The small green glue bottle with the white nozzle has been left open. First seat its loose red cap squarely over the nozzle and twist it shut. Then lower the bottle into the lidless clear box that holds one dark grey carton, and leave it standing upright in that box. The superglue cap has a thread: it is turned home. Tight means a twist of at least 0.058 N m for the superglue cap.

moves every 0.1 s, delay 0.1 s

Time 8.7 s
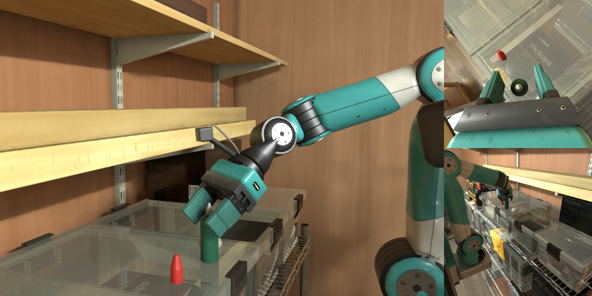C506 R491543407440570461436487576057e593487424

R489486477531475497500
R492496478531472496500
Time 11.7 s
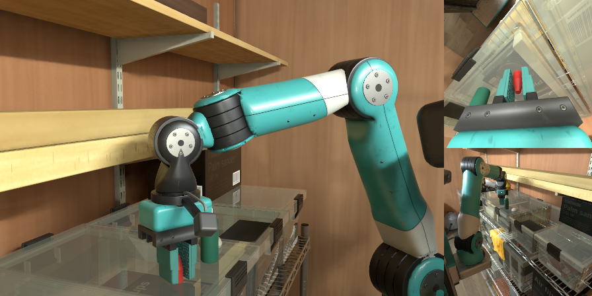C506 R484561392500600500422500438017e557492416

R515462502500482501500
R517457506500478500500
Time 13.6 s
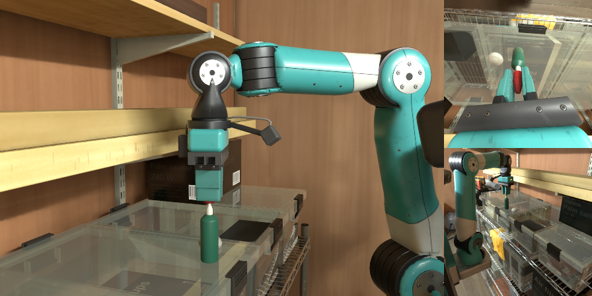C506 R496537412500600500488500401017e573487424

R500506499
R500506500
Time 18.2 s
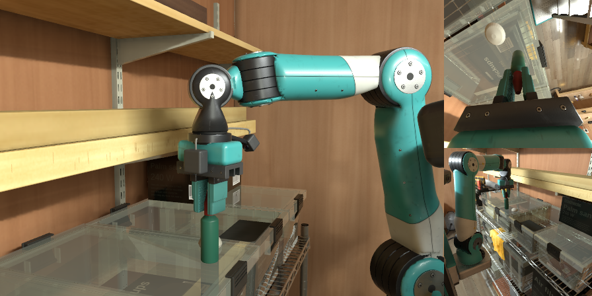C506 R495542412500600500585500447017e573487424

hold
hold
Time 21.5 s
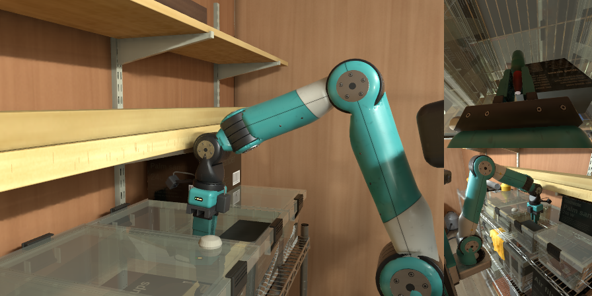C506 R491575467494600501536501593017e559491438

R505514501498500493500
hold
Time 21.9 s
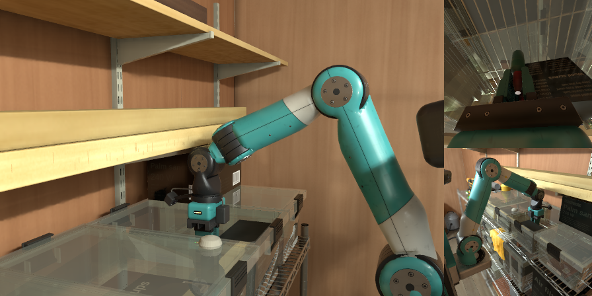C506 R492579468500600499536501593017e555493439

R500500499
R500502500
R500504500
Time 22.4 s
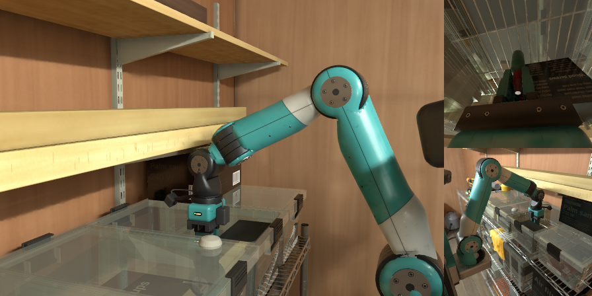C506 R492580468500600499537501593017e555493439

R500500500
hold
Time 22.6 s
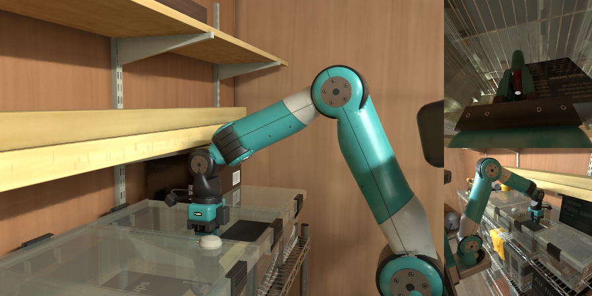C506 R492580468500600499536501593017e555493439

hold
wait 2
R500500500500500500533
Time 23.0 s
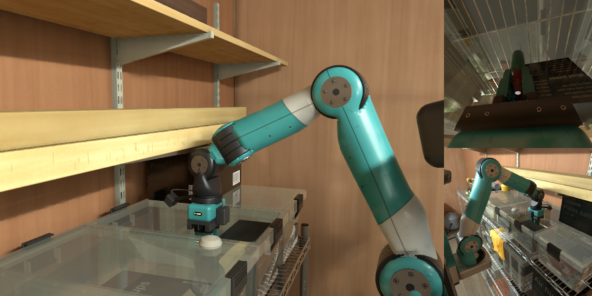C506 R492580468500600499536501593017e555493439

hold
hold
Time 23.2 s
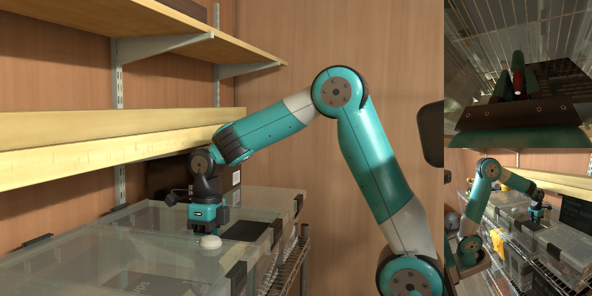C506 R492580468500600499536501593048e555493439

hold
hold
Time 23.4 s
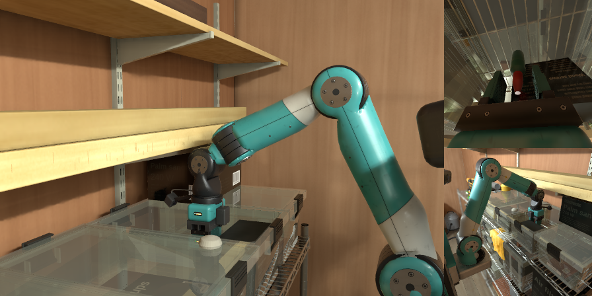C506 R492580468500600499536501593050e555493439

R500491500501499502500
R500480500502498506500
R502466500503498509500
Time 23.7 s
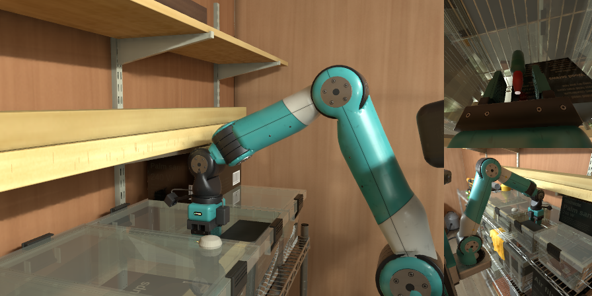C506 R492578468498600500536500593050e558492438

R504457499504499510500
R509449497504501509500
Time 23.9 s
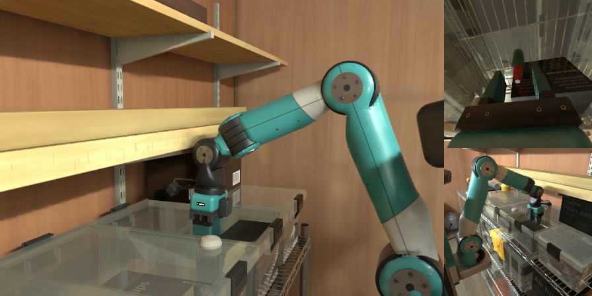C506 R493570468491600502534501594050e564489435

R516443494503503507500
R523442492502504505500
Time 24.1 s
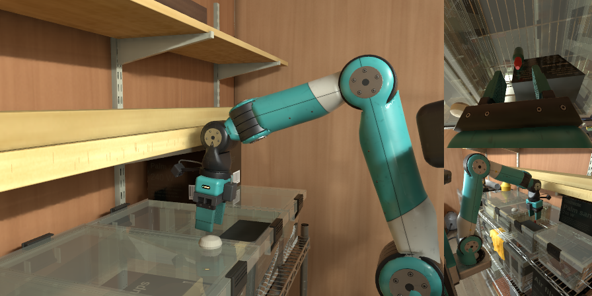C506 R495559467485599506535500594050e573488432

R527443490502503502500
R526452490502501501500
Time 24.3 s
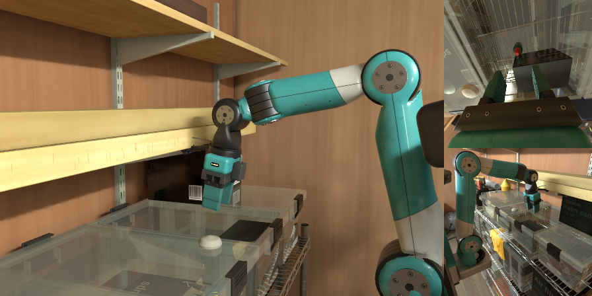C506 R500547465482598507538500593050e581487428

R521462491
R514477494500499500500
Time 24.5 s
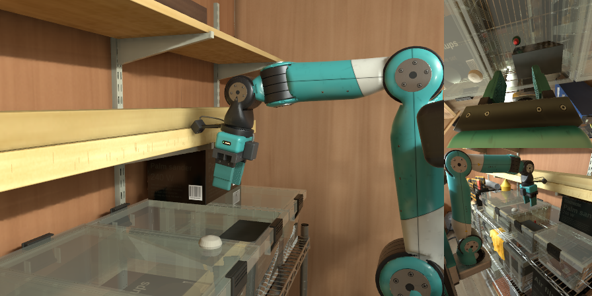C506 R505537463481598509538499592050e587486425

R505491497
hold
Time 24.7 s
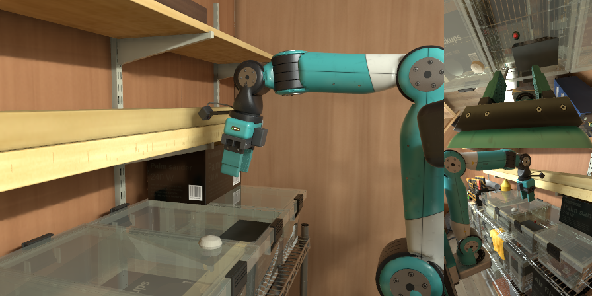C506 R508533462481598509538499593050e588486424

hold
hold
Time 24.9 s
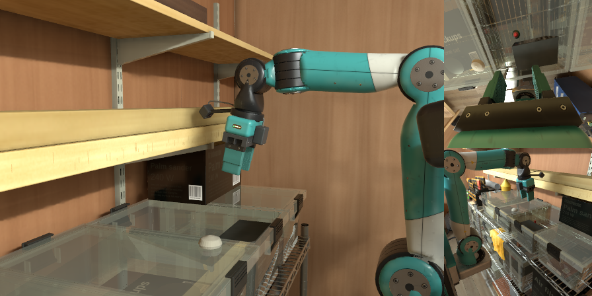C506 R508533462481598509537499593050e588486424

hold
hold
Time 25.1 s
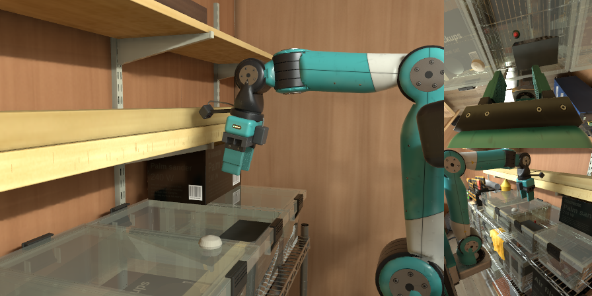C506 R508533462481598509537499593050e588486424

hold
hold
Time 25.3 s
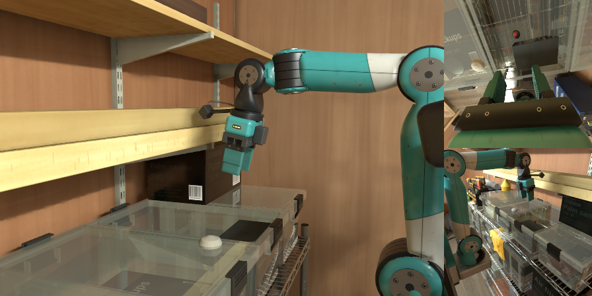C506 R508533462481598508537499593050e588486424

hold
hold
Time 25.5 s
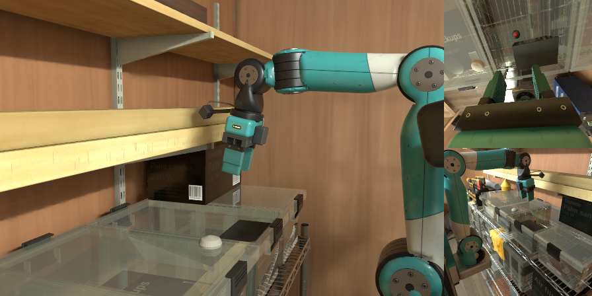C506 R508533462481598508537499593050e588486424

done
